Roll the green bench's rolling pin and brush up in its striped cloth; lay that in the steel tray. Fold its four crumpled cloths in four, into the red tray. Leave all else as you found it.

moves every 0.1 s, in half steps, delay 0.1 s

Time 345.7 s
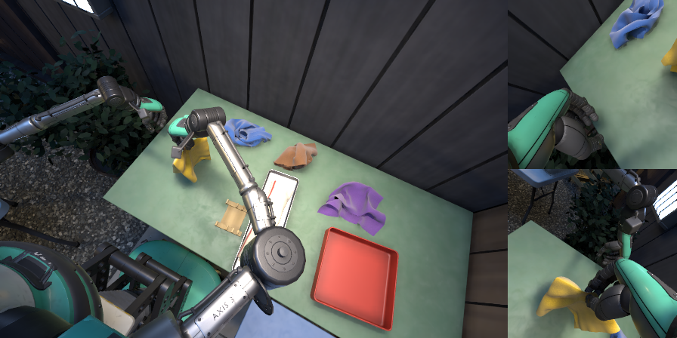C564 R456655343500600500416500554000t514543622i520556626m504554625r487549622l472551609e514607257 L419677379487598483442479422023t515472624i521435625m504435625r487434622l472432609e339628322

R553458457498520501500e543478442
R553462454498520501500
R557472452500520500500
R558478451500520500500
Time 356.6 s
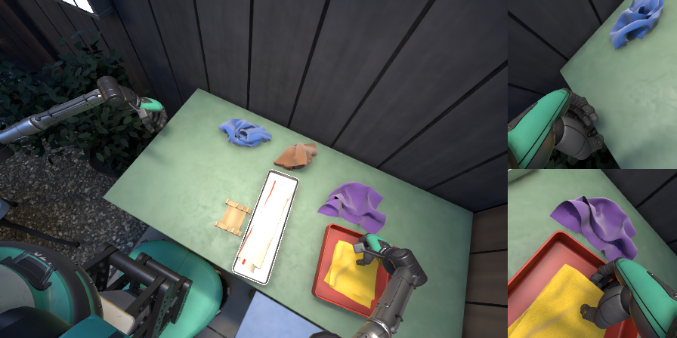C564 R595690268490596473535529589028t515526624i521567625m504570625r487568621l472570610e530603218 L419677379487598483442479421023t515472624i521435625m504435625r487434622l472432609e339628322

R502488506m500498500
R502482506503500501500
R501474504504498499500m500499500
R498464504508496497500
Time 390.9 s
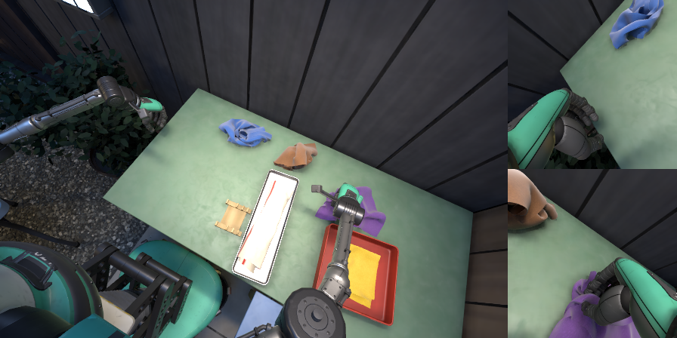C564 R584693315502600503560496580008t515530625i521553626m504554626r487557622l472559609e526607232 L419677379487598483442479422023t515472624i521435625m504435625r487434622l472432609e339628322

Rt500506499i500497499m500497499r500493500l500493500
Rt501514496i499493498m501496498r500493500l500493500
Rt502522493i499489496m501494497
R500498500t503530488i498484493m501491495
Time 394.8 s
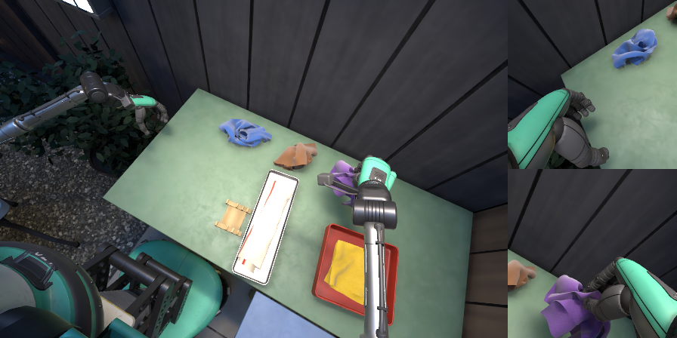C564 R576634314517594528549467581000t516537624i523551626m505552627r487547622l472549609e530589200 L422669374513596475444486418065t515493624i521414625m504414625r487413622l473411609e332629318

R449430510508490497500 L510482483491496480500
R442434510508492497500 L513482484492496481500
R439440513506492498500 L513482484492494481500
R438452515505492497500 L515484483491494480500
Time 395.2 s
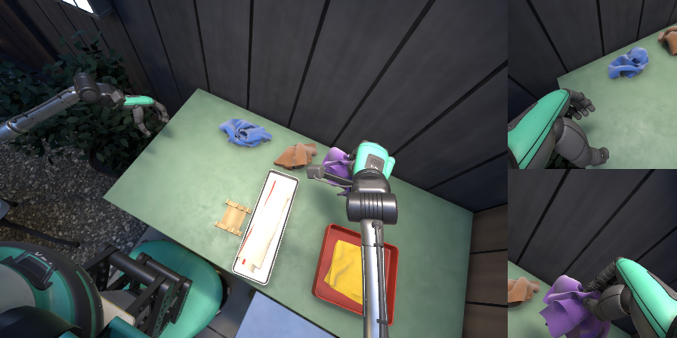C564 R566620316518592534543462582000t516537624i523551626m505552627r487547622l472549609e529587196 L425665371527591470445489417065t515493624i521414625m504414625r487413622l473411609e330630316

R438462515506492498500 L513484484491494480500
R438472515506492498500 L513486484492494481500
R438482515504492499500 L513486487495496482500
R436488517502494499500 L513488487495496482500
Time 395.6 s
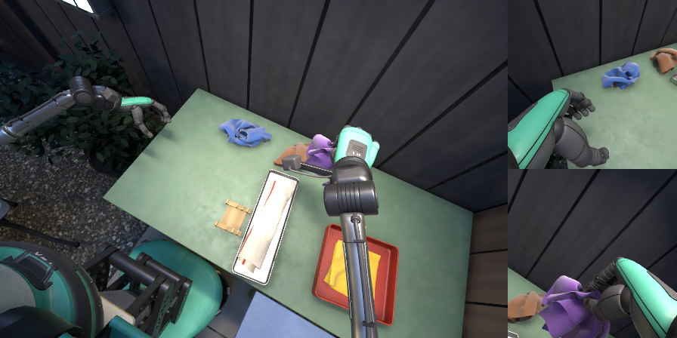C564 R553611319517591539537458583000t516537624i523551626m505552627r487547622l472549609e529587196 L428661367541585466448491415065t515493624i521414625m504414625r487413622l473411609e327632313

R436488517502494499500e505490511 L513486487493496483500
R433490519502494499500 L513486487493496483500
R433490519503494501500 L511486488493496483500
R430494518503494501500 L513490487494496485500
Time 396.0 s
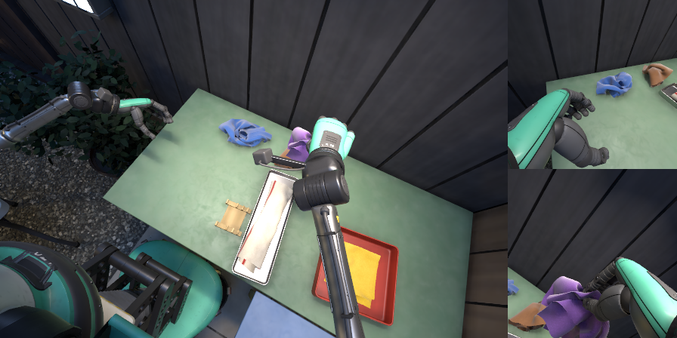C564 R542609323517590540534456583000t516537624i523551626m505552627r487547622l472549609e530585198 L431659365550578464449494414065t515493624i521414625m504414625r487413622l473411609e326633310

R430492521502494499500 L513488487494496485500
R426492523502494499500 L513488487493496483500
R424492523500494500500 L511490488493496483500
R424494523502494499500e504490541 L512490489495496482500
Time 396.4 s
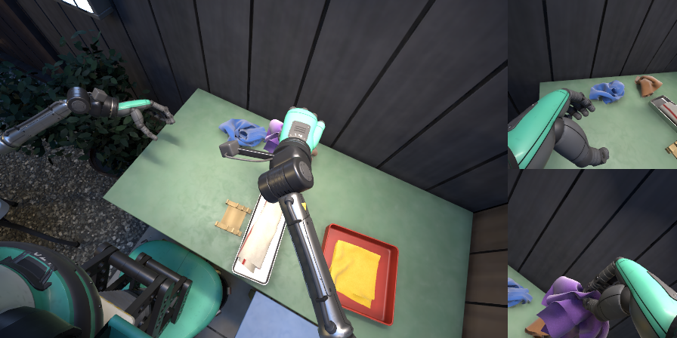C564 R525608328515589543529455584000t516537624i523551626m505552627r487547622l472549609e531585204 L434655361561569462451496413065t515493624i521414625m504414625r487413622l473411609e325635308

R422496524502494499500e504488541 L512490489496496483500
R420496525503494501500 L513492487494496485500
R420496525502494499500 L512490489493496483500
R425498524502494499500 L510492490494496485500
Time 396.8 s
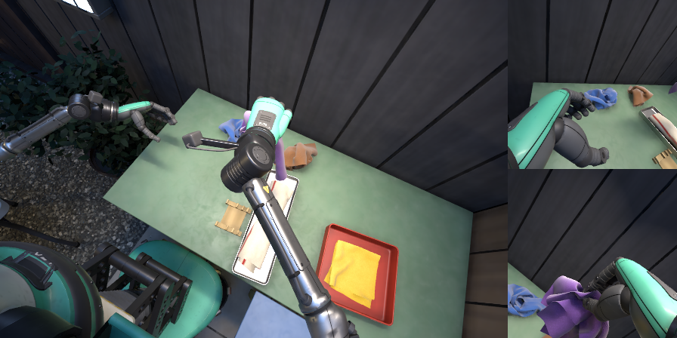C564 R509607333513589544526454585000t516537624i523551626m505552627r487547622l472549609e531583213 L437653359570560462453498412065t515493624i521414625m504414625r487413622l473411609e325638305

R434498523 L509494492495498486500
R449498518 L507496493496498491500
R465498512502498499500 L505496497498498494500
R482500505 L503496498
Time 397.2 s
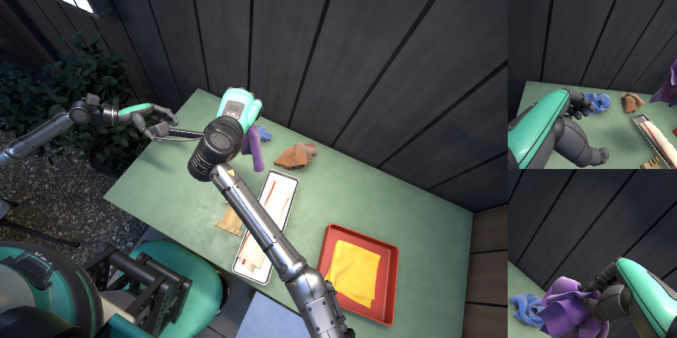C564 R495606338513588545523453585000t516537624i523551626m505552627r487547622l472549609e531583223 L439652357576551461455500411065t515493624i521414625m504414625r487413622l473411609e325640302

R493500500500498500500 L501498497499500498500
hold
L500500500
hold
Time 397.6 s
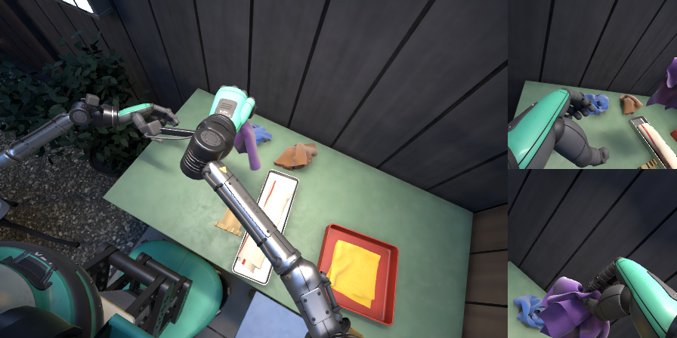C564 R493606338512588545522453585000t516537624i523551626m505552627r487547622l472549609e530583225 L440651357577550461455500411065t515493624i521414625m504414625r487413622l473411609e325641301

hold
hold
hold
hold
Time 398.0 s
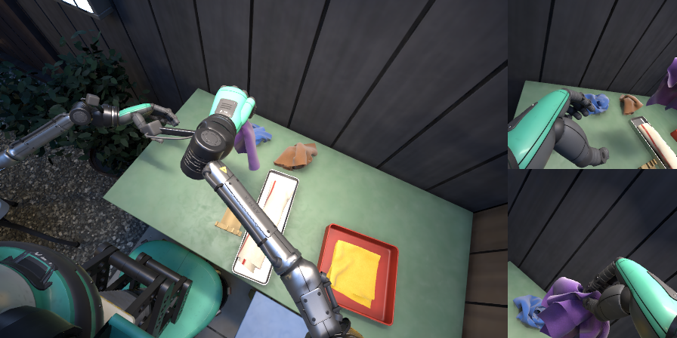C564 R493606338512588545522453585000t516537624i523551626m505552627r487547622l472549609e531583225 L440651357577550461455500411065t515493624i521414625m504414625r487413622l473411609e325641302

hold
hold
hold
hold
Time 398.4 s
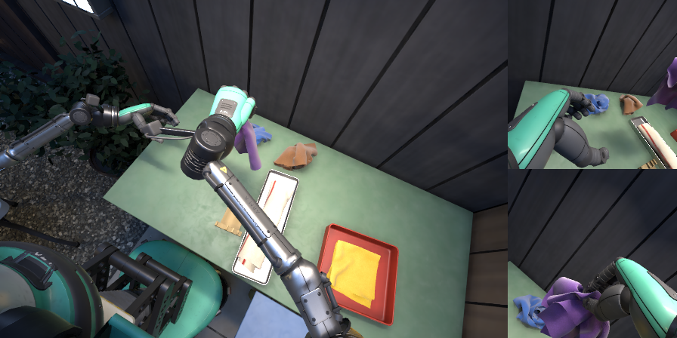C564 R493606338512588545522453585000t516537624i523551626m505552627r487547622l472549609e531583225 L440651357577550461455500411065t515493624i521414625m504414625r487413622l473411609e325641302

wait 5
L509500499499500496500t500495500i500504500m500504500r500504500l500502500
L519498497498500494500t500494500i500506500m500505500r500505500l500503500
L530498494496500491500t500494500m500505500r500505500l500503500
L540496495494500487500t500494500m500501500l500503500
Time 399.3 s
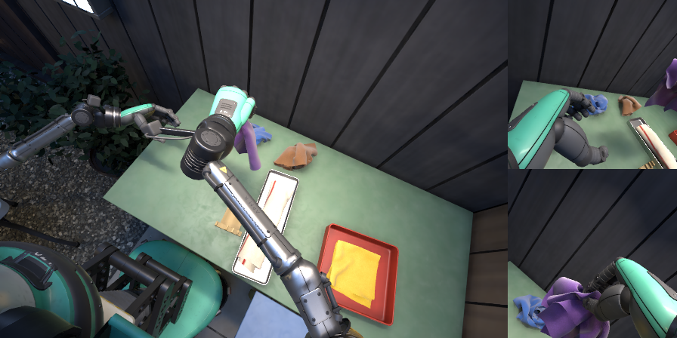C564 R493606338512588545522453585000t516537624i523551626m505552627r487547622l472549609e531583225 L441651357578548461455500411058t515490624i521417625m504417625r487416622l473414610e327642301

L550496492490500482500t500499500m500501500l500501500
L555494492491500480500l500502500
L558496490491500480500
L559496491491498480500
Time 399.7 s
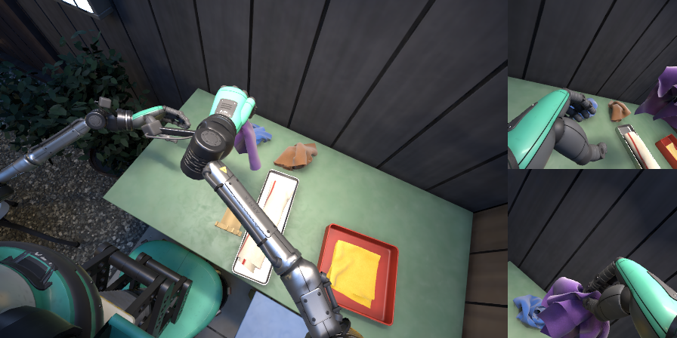C564 R493606338512588545522453585000t516537624i523551626m505552627r487547622l472549609e531583225 L451650355583536458455500411052t515486624i521419625m504419625r487419622l473416610e335646301

L559494491489498481500
L557496491489500481500
L552496491492500481500
L546496493494498485500
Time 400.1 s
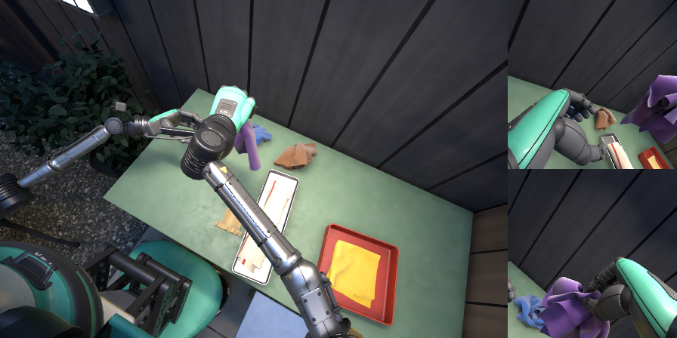C564 R493606338512588545522453585000t516537624i523551626m505552627r487547622l472549609e531583225 L464649353587521456455500411053t515487624i521419625m504419625r487419622l473417610e346651299

L535496495495498489500
L524498496494500492500
L512500499
L503500501
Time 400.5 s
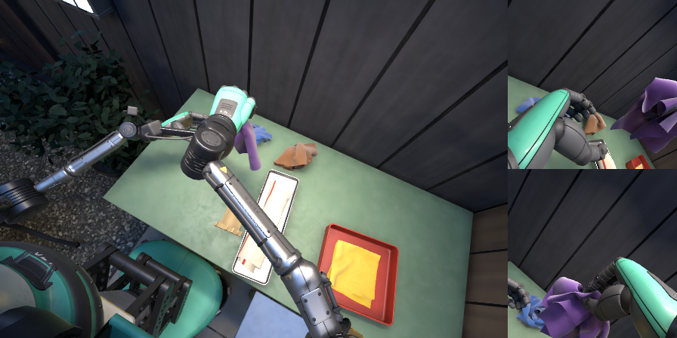C564 R493606338512588545522453585000t516537624i523551626m505552627r487547622l472549609e531583225 L472648352589511455455500411053t515487624i521419625m504419625r487419622l473417610e354653297

hold
hold
L506498498i500501500m500501500r500504500l500504500
L513496498499500498500t500494500i500503500m500502500
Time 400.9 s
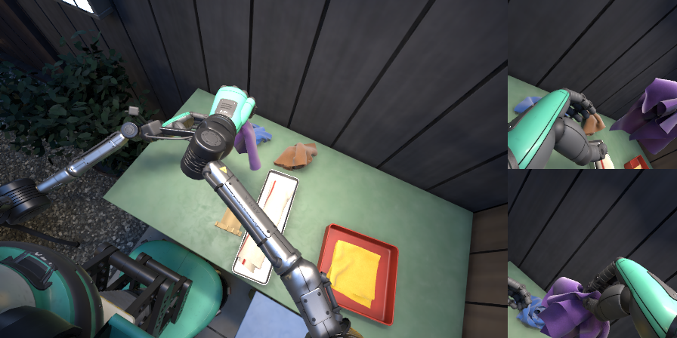C564 R493606338512588545522453585000t516537624i523551626m505552627r487547622l472549609e530583225 L472648352589510455455500411053t515487624i521419625m504419625r487419622l473418610e354653297

L522494497t500498500i500502500r500502500l500500499
L529494497499500496500t500496500i500502500r500501500l500501500
L535494495t501489499i500506500m500504500r500501500
L540496492498500497500t500498500i500501500m500501500
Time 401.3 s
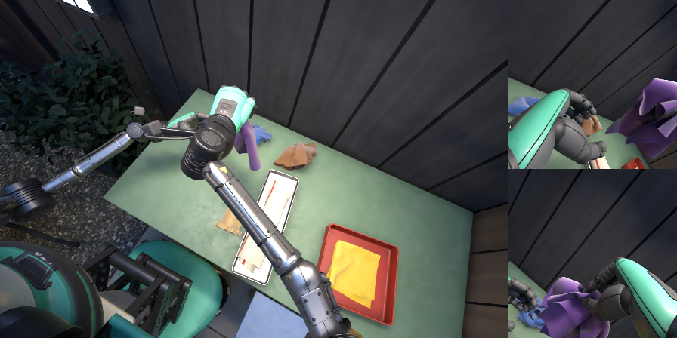C564 R493606338512588545522453585000t516537624i523551626m505552627r487547622l472549609e531583225 L477647352589508455455500411046t515483624i521422625m504421625r487422622l473420609e358653297

L541496489498500497500t500492499i500505499m500503499e528498505
Re500494500 L540496487498498497500t499505501i500499500m500501500e521494510
L539496486498498497500e514490517
L538496484e513488520
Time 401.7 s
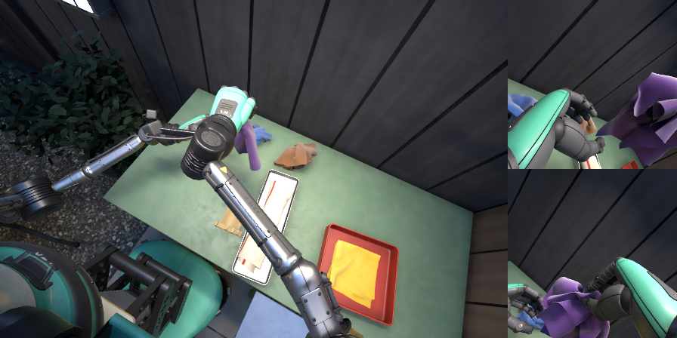C564 R493606338512588545522453585000t516537624i523551626m505552627r487547622l472549609e531582225 L486646349589505455455500411039t515479624i521425625m504424625r487423622l473422610e364652298

L533500485499500498500e512488518
L530500487e515492512
L524500489e515496504
L516500492e512500499
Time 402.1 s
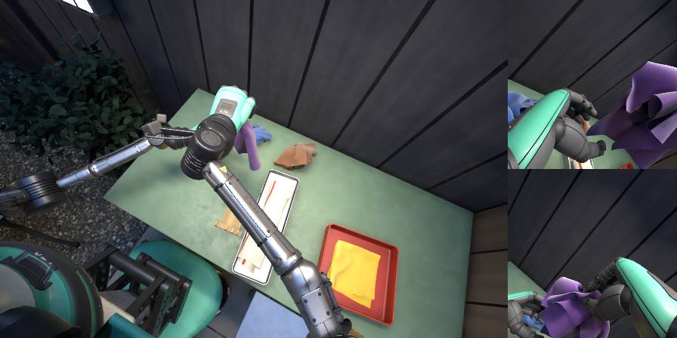C564 R493606338512588545522453585000t516537624i523551626m505552627r487547622l472549609e530582225 L493646346589504455455500411043t514482625i521424625m504424625r487423622l473422610e367650302

L508498494e507500500
Le503500501
hold
hold
Lt501494500i500505500m500505500r500505500l500503500
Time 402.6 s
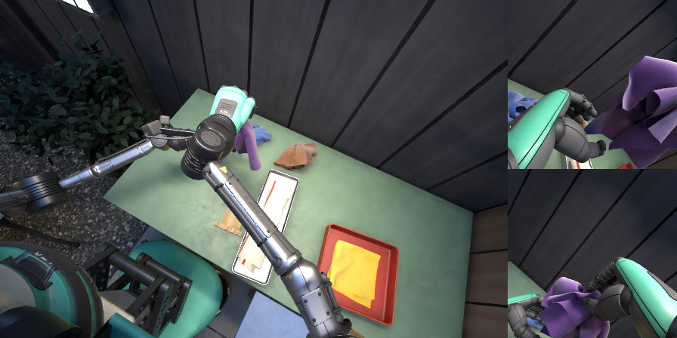C564 R493606338512588545522453585000t516537624i523551626m505552627r487547622l472549609e530582225 L494646345589504455455500411043t514482625i521424625m504424625r487423622l473422610e368650302

hold
Lt500494500i500505500m500505500r500505500l500503500
Lt500495500i500505500m500505500r500506500l500503500
Lt500495500i500504500m500505500r500506500l500503500
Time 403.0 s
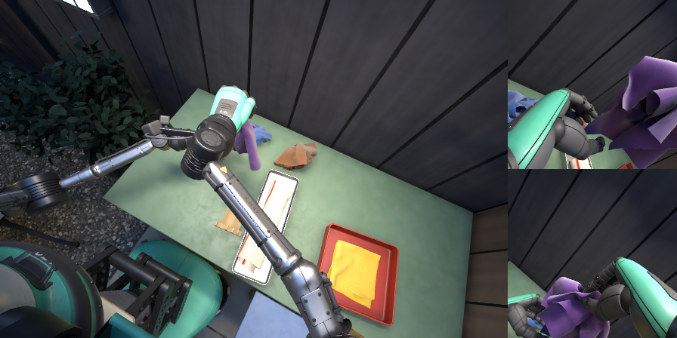C564 R493606338512588545522453585000t516537624i523551626m505552627r487547622l472549609e530582225 L494646345589504455455500411031t515476625i521430625m504430625r487429622l473425610e368650302

L500500500t500495500i500505500m500505500r500506500l500504500
Lt500495500i500505500m500505500r500506500l500504500
Lt500495500i500505500m500505500r500506500l500504500
Lt500495500i500505500m500505500r500506500l500505500
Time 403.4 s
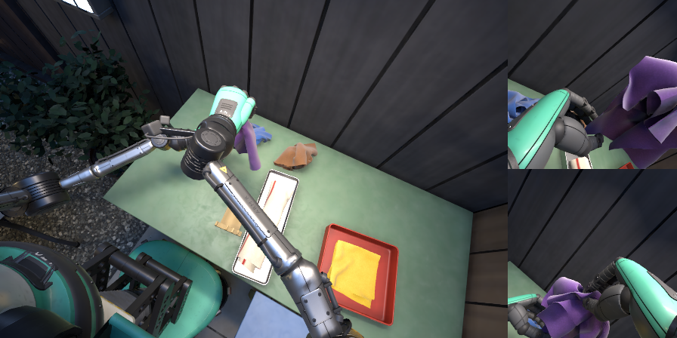C564 R493606338512588545522453585000t516537624i523551626m505552627r487547622l472549609e530582225 L494646345589504455455500411019t515470625i521436625m504436625r487437622l472430610e368650302

Lt500495500i500505500m500505500r500506500l500505500
Lt500495500i500505500m500505500r500506500l500506500
Lt500494500i500505500m500505500r500506500l500506500
Lt500494500i500505500m500505500r500506500l500506500
